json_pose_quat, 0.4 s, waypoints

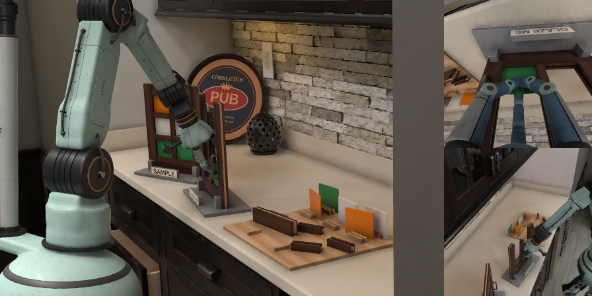R 451 11 109, 33 -24 -91, 89 41 22, 4, tips 0 -6 147, 8 4 147, -12 9 149. Base. Camera -1045 -1320 615, 74 64 -22, 65 -76 -5
{"arm": {"position": [0.451, 0.011, 0.109], "rotation": [0.208, 0.545, 0.812, -0.007], "gripper": 0.004, "thumb": [0.000, -0.006, 0.147], "index": [0.008, 0.004, 0.147], "middle": [-0.012, 0.009, 0.149]}, "base": [0.000, 0.000, 0.000]}

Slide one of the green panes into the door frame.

{"arm": {"position": [0.450, 0.010, 0.109], "rotation": [0.207, 0.546, 0.812, -0.008], "gripper": 0.021, "thumb": [0.000, -0.018, 0.147], "index": [0.016, 0.009, 0.147], "middle": [-0.020, 0.013, 0.147]}, "base": [0.000, 0.001, 0.000]}
